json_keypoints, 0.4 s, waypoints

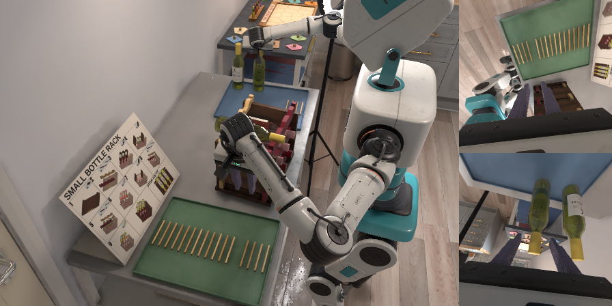R 608 -546 212, 15 -75 -65, 98 20 -1, 72. L 365 347 277, 0 -26 -97, 100 -3 0, 30. Base. Camera 132 1050 1060, 28 -69 -67, -93 -36 -1
{"right": {"points": [590.1, -456.3, 289.8, 563.1, -555.5, 212.7, 653.2, -536.8, 212.1]}, "left": {"points": [365.8, 378.0, 392.9, 390.1, 346.6, 277.0, 340.6, 348.0, 276.9]}, "base": [0.0, 0.0, 0.000]}

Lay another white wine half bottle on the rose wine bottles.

{"right": {"points": [589.7, -455.9, 181.9, 562.9, -555.1, 104.6, 653.0, -536.3, 104.1]}, "left": {"points": [365.9, 378.0, 393.0, 390.1, 346.5, 277.1, 340.6, 347.9, 276.9]}}
